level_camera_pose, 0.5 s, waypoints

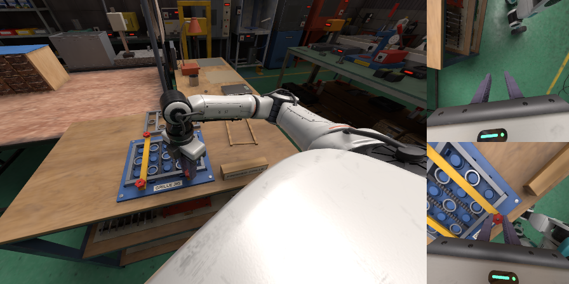R -85 427 280, 0 100 0, 78 0 -63, 27. L -483 309 -178, 0 100 0, 60 0 -80, 38. Base. Head -43 45. Camera 1335, 0 70 71, 100 0 0
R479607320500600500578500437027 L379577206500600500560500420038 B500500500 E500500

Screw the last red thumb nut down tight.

R479607320500600500555500417038
